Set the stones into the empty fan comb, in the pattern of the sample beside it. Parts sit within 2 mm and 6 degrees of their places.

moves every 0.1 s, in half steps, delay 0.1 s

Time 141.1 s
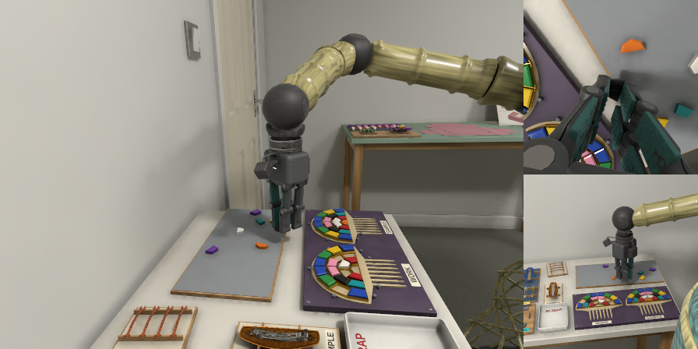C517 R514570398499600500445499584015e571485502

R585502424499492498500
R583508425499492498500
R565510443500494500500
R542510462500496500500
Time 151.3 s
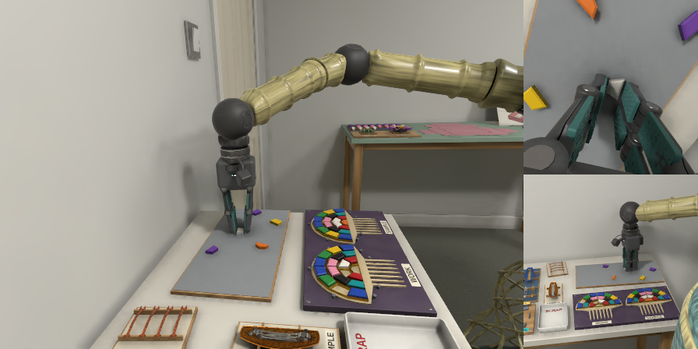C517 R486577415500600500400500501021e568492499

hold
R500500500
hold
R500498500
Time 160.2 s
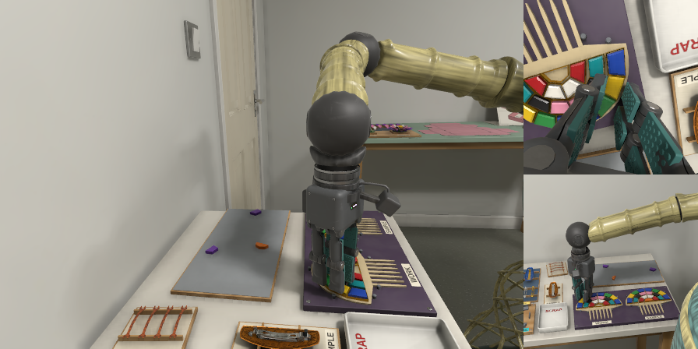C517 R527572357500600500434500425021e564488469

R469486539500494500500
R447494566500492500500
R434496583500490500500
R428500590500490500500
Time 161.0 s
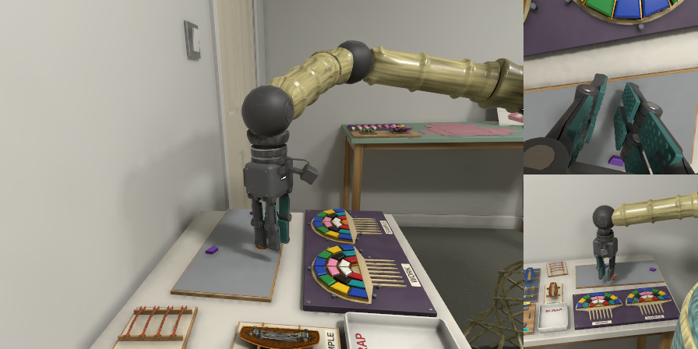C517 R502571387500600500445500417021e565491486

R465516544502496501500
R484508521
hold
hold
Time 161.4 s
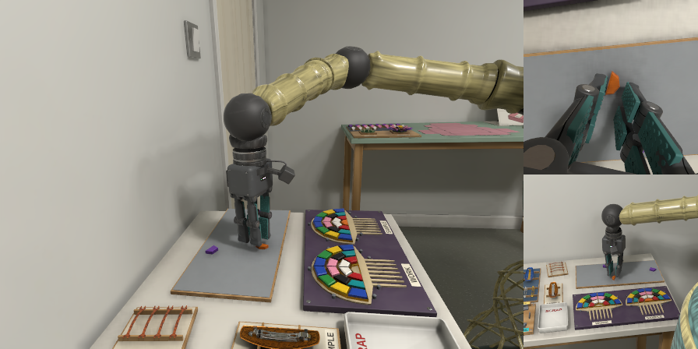C517 R495574395500600500447500415021e566495491

R501500498
R500502500500498500500
R500508500500496500500
R501514498500496500500
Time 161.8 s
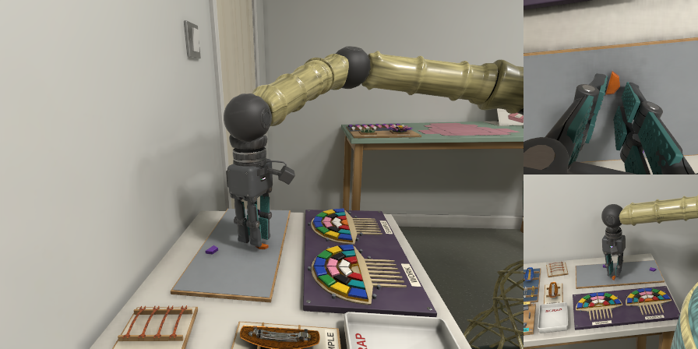C517 R495574395500600500448500415021e566495490

R501514498
R500510500
R500504500
R500502500499500502489
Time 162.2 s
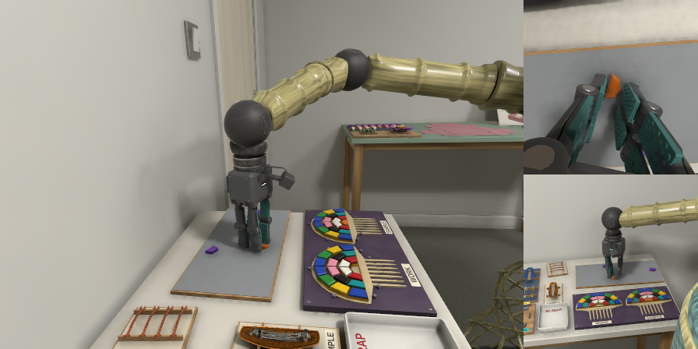C517 R495577395500600500449500414021e565496490

hold
hold
hold
R501496498
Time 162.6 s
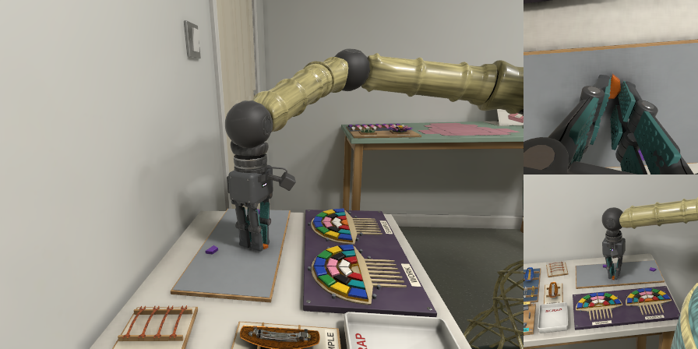C517 R495577395499600500449500414013e565496491

R501484498
R505474497500502500500
R524474490500516500500
R546480475500534500500
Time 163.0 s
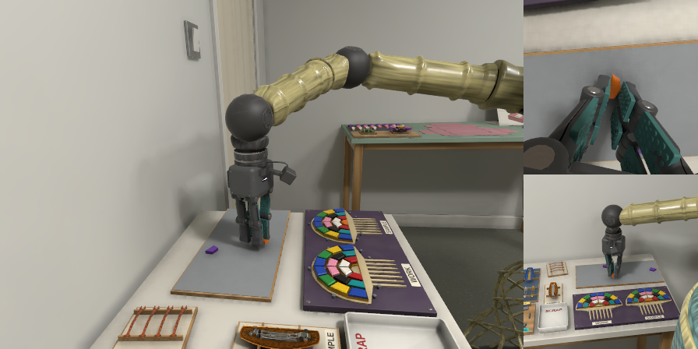C517 R496573394499600500447500415013e566495491

R571484459501554498500
R588484450501568498500
R598490444500574500500
R600494445498576499500
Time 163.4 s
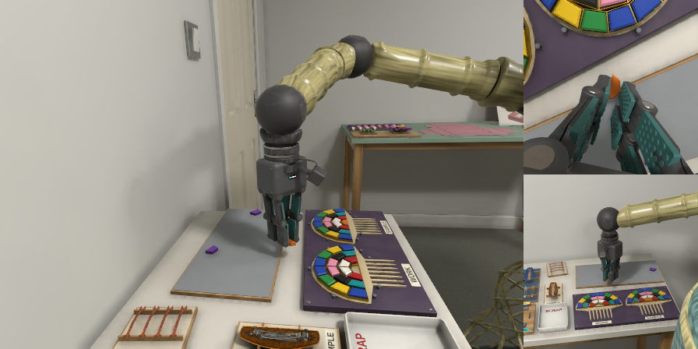C517 R512570386499600501417500445013e567487490

R600500445499576498500
R598506446499576498500
R583508454501564498500
R558510468499546498500
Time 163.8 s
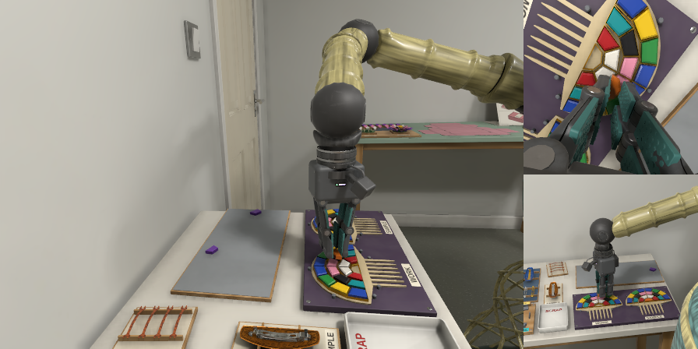C517 R533571374499600500400499497013e569478485

R532506482498526499500
R512504493
hold
hold
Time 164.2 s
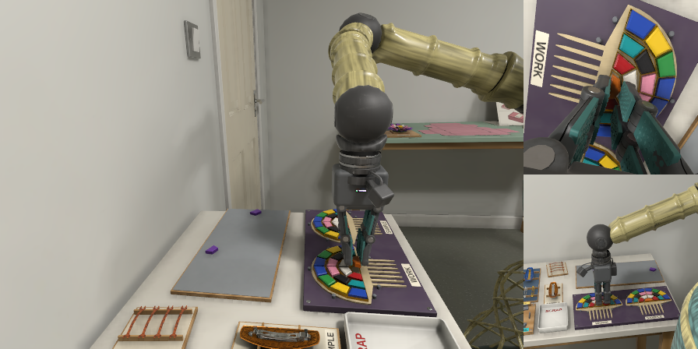C517 R539572371499600500401499513013e569475482

R499504502
R500508500
R500508500
R500506500
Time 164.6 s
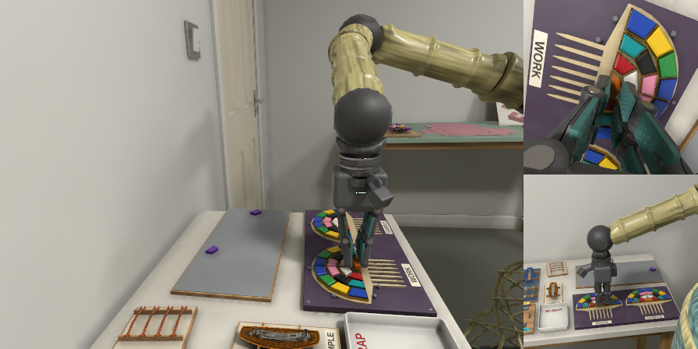C517 R539573371500600500401500513013e569476482

R500504500
R500502500500500500510
R500500500500500500507
hold
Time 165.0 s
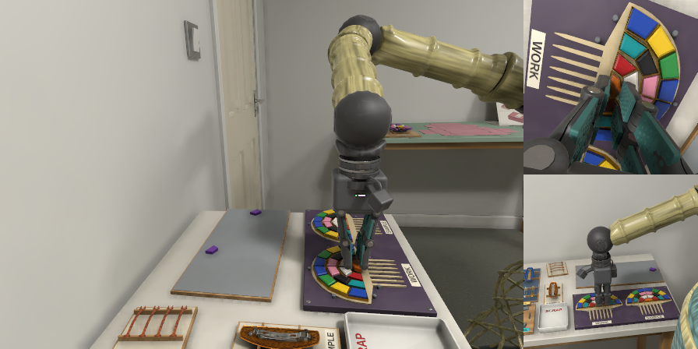C517 R539574371500600500401500513019e569476482

hold
R501498498
R501486498
R500472500500500500515
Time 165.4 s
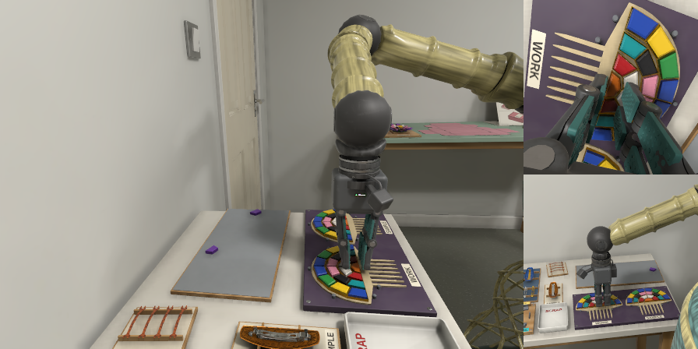C517 R539574371500600500401500513020e569476482

R500454500
R500442500500500500530
R500432500
R501428498500500500525
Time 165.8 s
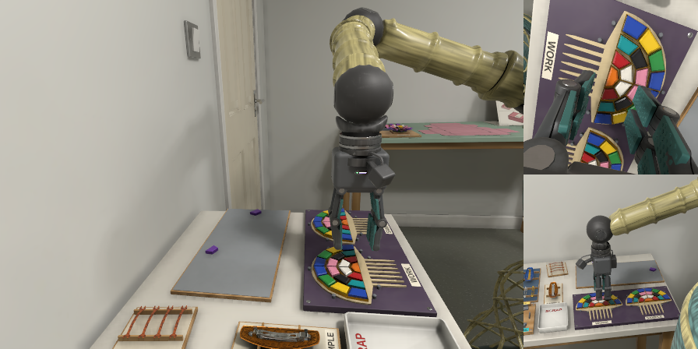C517 R539563371499600500401500513054e570472483

R500430500
R500438500501500498514
R500452500
R501466498500500500500
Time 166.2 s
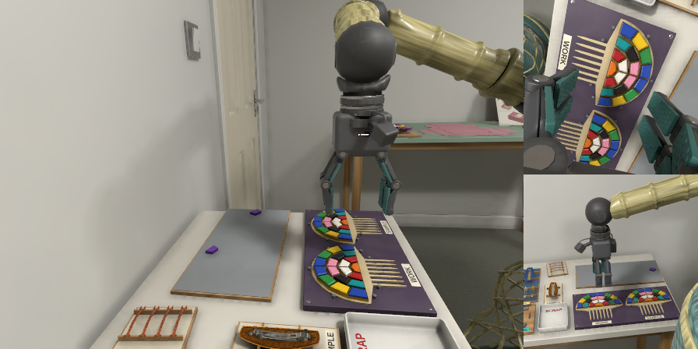C517 R539549371500600500401500513080e573465484

R500482500
hold
hold
hold
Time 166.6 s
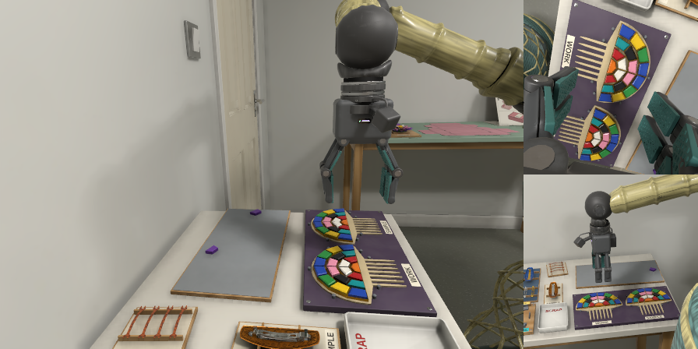C517 R539545371500600500401500513080e574463484

hold
hold
hold
hold
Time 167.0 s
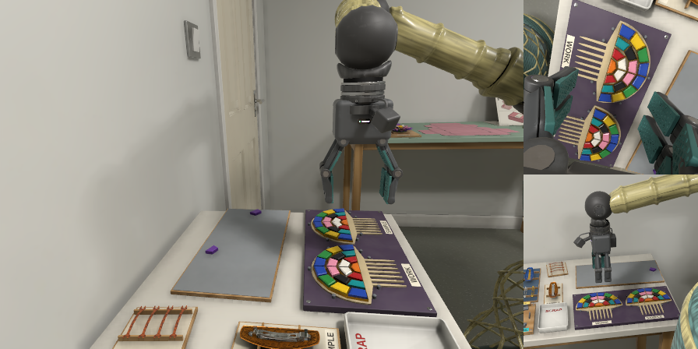C517 R539546371500600500401500513080e574463484

hold
hold
hold
hold
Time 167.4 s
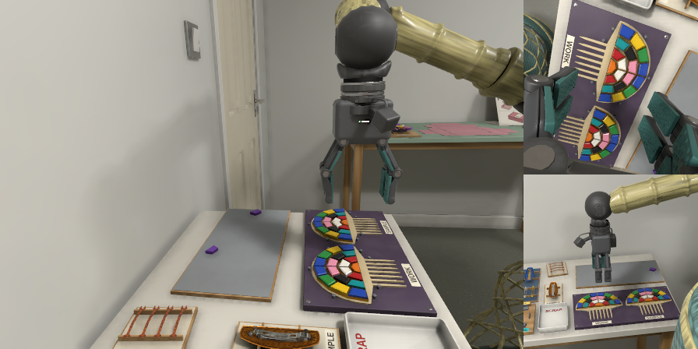C517 R539546371500600500401500513080e574463484

done
